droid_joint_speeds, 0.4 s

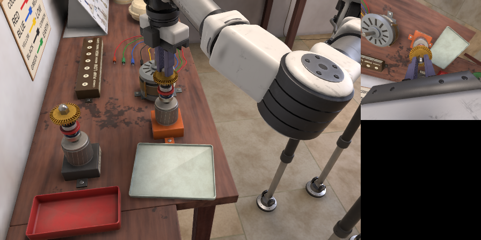R joints -37 96 78 119 79 98 73, 626 -158 204, 0 0 -100, -42 91 0, 17. Torso joints 558. Camera 785 413 609, -24 -68 -70, -95 32 1

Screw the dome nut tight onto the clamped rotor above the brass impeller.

[0.00, 0.01, 0.00, 0.00, 0.00, 0.00, 2.01, 1.00, 0.000]
